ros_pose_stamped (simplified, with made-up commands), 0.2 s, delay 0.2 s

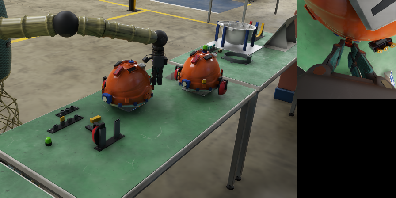R 1009 -83 127, 1 -1 -100, -14 99 -1, 21. Base. Camera 950 -1878 875, 1 90 -43, 100 1 5
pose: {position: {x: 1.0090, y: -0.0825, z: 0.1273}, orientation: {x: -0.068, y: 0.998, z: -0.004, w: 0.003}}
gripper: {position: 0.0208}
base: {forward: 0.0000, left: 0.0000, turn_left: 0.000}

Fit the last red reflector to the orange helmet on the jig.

pose: {position: {x: 1.0082, y: -0.0830, z: 0.1210}, orientation: {x: -0.068, y: 0.998, z: -0.004, w: 0.004}}
gripper: {position: 0.0000}
